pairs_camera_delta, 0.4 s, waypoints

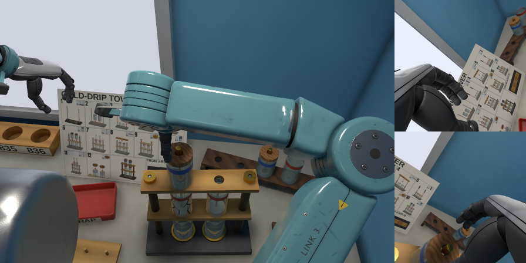R -38 18 628, -1 68 73, 42 -66 62, 75, tips 15 1 125, 24 91 126, 6 92 125. L -330 -68 732, -1 68 73, -65 55 -52, 37, tips 15 -21 124, 23 -72 125, 6 -73 125. Base. Camera 894, 1 -68 -73

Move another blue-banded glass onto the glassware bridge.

R: position x=+2 y=+36 z=+39 rotation rx=-0.1 ry=+0.0 rz=+0.0 grip=-6 thumb thumb_x=+0 thumb_y=+7 thumb_z=+0 index index_x=-1 index_y=-2 index_z=+0 middle middle_x=+0 middle_y=-4 middle_z=+0 | L: grip=+1 thumb thumb_x=+0 thumb_y=+0 thumb_z=+0 index index_x=+0 index_y=+0 index_z=+0 middle middle_x=+0 middle_y=+0 middle_z=+1
